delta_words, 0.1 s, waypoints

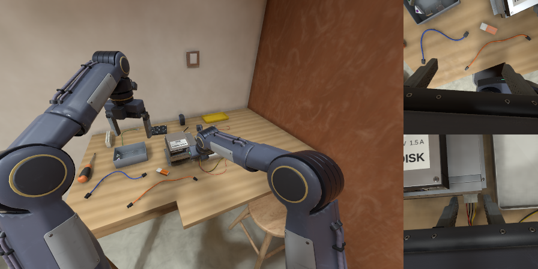R -18 494 538, -19 86 48, 93 0 37, 42. L -246 289 441, 0 100 0, 99 0 -12, 110. Base. Camera 532, 0 56 83, 100 0 0

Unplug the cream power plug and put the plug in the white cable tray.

R right 0 tipaway 0 close 40 L right 0 tipaway 0
